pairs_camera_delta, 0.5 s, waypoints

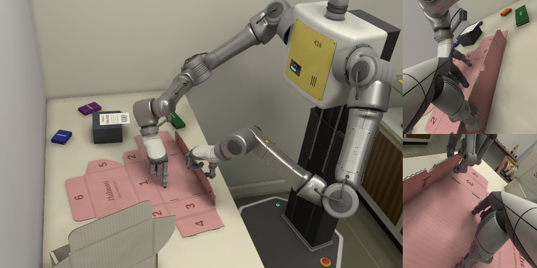R -151 142 1539, -8 82 57, 39 55 -74, 74, tips 9 -11 132, 17 111 134, 7 47 80, -11 44 71. L -8 131 1485, -19 76 62, 88 41 -23, 26, tips 15 -22 123, 17 -82 124, 7 -47 80, -11 -44 72. Base. Camera 1037, 7 -81 -58

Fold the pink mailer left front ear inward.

R: position x=+2 y=+12 z=+13 rotation rx=+0.9 ry=-0.1 rz=-0.8 grip=-15 thumb thumb_x=+1 thumb_y=+6 thumb_z=+1 index index_x=+4 index_y=-13 index_z=+4 middle middle_x=+0 middle_y=+0 middle_z=+0 ring ring_x=+0 ring_y=-1 ring_z=+1 | L: position x=+76 y=+6 z=-55 rotation rx=+0.1 ry=-1.2 rz=-0.7 grip=+3 thumb thumb_x=+0 thumb_y=+3 thumb_z=+0 index index_x=+0 index_y=+0 index_z=+0 middle middle_x=+0 middle_y=+0 middle_z=-1 ring ring_x=+0 ring_y=+0 ring_z=-1 | base forward=+0 left=+0 turn_left=+0.0
